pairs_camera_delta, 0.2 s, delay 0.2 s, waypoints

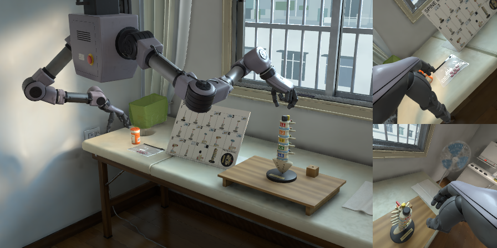R 385 -79 1769, 8 87 48, 95 9 -31, 33, tips 15 23 124, 23 70 125, 5 70 125, -11 40 66, -27 38 60. L -359 22 2335, 1 95 30, -79 19 -57, 96, tips 15 12 123, 26 -105 124, 5 -106 125, -16 -106 122, -40 -102 103. Base. Camera 866, -1 -95 -30

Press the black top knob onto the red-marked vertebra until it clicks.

done
